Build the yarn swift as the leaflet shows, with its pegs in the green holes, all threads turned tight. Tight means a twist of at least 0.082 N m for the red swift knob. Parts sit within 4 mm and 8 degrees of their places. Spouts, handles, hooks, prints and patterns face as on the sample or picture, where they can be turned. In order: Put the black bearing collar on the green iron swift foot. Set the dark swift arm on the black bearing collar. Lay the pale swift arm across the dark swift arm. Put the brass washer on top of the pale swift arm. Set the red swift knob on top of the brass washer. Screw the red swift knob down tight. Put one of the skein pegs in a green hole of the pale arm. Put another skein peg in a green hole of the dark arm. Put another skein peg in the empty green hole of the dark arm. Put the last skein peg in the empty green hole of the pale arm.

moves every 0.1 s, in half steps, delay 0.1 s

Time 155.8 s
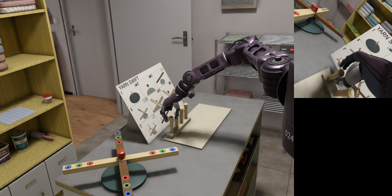C522 R517640525500600501400500505031t513518605i520561606m505561605r491534556l482533550e593561501

R500522498
hold
hold
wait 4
Rt500506500i500493500m500495500
hold
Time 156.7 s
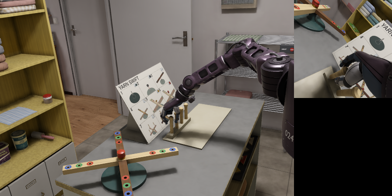C522 R517644525500600501400500505031t513518605i520561606m505561605r491534556l482533550e591564501

Rt500506500i500493500m500494500
R500498498t500505500i500493500m500494500
Rt500504500i500493500m500494500
Rt500505500i500493500m500494500
Rt500505500i500492499m500494500
